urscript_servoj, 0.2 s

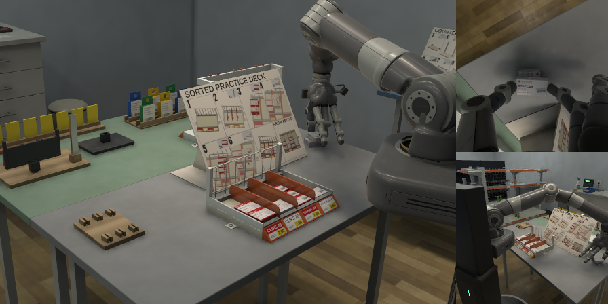R joints 30 71 -52 67 31 79 126, 450 -569 51, -1 2 -100, -65 76 2, 60, tips 0 -43 176, 30 117 164, 0 40 178, -30 120 161. Torso joints 756. Base. Camera 20 1178 680, 37 -85 -37, -91 -41 3
servoj([0.5214, 1.2354, -0.9010, 1.1608, 0.5421, 1.3827, 2.1922])
rq_move(155)
set_thumb([0.000, -0.043, 0.176])
set_index([0.030, 0.117, 0.164])
set_middle([0.000, 0.040, 0.178])
set_ring([-0.030, 0.120, 0.161])
set_torso([0.756])
set_base([0.000, 0.000, 0.0000])

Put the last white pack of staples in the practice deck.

servoj([0.4852, 1.1633, -0.8874, 1.2727, 0.5245, 1.3382, 2.0768])
rq_move(180)
set_thumb([0.000, -0.040, 0.176])
set_index([0.030, 0.114, 0.166])
set_middle([0.000, 0.036, 0.177])
set_ring([-0.030, 0.114, 0.166])
